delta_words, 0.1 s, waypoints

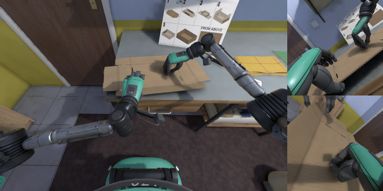R 140 417 441, -20 98 2, -98 -20 6, 0, tips 12 44 119, 24 50 126, 2 51 125, -12 51 122, -28 53 109. L -14 368 300, 9 78 62, -12 63 -77, 61, tips 14 -7 124, 21 -83 125, 4 -84 125, -13 -84 122, -28 -86 109. Base. Head 0 44. Camera 1218, 0 82 57, 100 0 0

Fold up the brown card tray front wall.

R right 2 down 8 near 2 tipnear 1t499498501i500503501m500501502l500500500 L left 1 up 10 away 13 tipnear 1 close 15t501490499i500500500m500500500r500501500l500500500 B500500500 E498500
